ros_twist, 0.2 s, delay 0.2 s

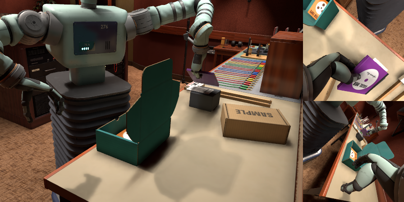R 425 -296 983, 16 8 -98, -9 99 6, 62, tips 12 3 104, 18 77 105, 4 76 105. L 331 377 996, -32 70 -64, -27 58 77, 5, tips 13 -29 104, 17 -46 105, 4 -47 105. Base. Camera 1092 -427 1278, -75 55 -36, 57 82 4

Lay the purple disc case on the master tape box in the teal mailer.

right_twist: {linear: {x: 0.000, y: 0.000, z: 0.000}, angular: {x: 0.00, y: 0.00, z: 0.00}}
right_gripper: {position: 0.062}
right_thumb: {thumb_x: 0.000, thumb_y: 0.000, thumb_z: 0.000}
right_index: {index_x: 0.000, index_y: 0.000, index_z: 0.000}
right_middle: {middle_x: 0.000, middle_y: 0.000, middle_z: 0.000}
left_twist: {linear: {x: 0.003, y: -0.294, z: 0.013}, angular: {x: 0.00, y: -0.03, z: -0.01}}
left_gripper: {position: 0.000}
left_thumb: {thumb_x: 0.000, thumb_y: 0.000, thumb_z: 0.000}
left_index: {index_x: 0.000, index_y: 0.000, index_z: 0.000}
left_middle: {middle_x: 0.000, middle_y: 0.000, middle_z: 0.000}
cmd_vel: {linear: {x: 0.000, y: 0.000}, angular: {z: 0.00}}
